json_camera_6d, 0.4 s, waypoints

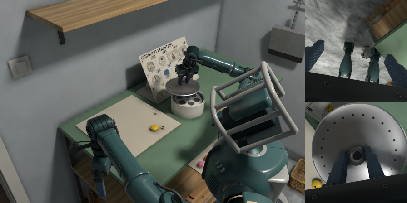R 165 -108 1474, -12 58 80, 94 -19 28, 31. L -142 239 862, 0 81 58, 15 -58 80, 110. Base. Camera 964, 0 -81 -58
{"right": {"position": [0.165, -0.108, 1.474], "rotation": [-0.316, -0.792, 0.523, 0.941, -0.190, 0.281], "gripper": 0.031}, "left": {"position": [-0.142, 0.239, 0.862], "rotation": [-0.989, -0.084, 0.125, 0.150, -0.577, 0.803], "gripper": 0.110}, "base": [0.000, 0.000, 0.000]}

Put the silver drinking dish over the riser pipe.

{"right": {"position": [0.201, -0.100, 1.494], "rotation": [-0.273, -0.799, 0.536, 0.956, -0.164, 0.243], "gripper": 0.021}, "left": {"position": [-0.142, 0.239, 0.862], "rotation": [-0.989, -0.085, 0.124, 0.150, -0.576, 0.803], "gripper": 0.110}, "base": [0.000, 0.000, 0.000]}
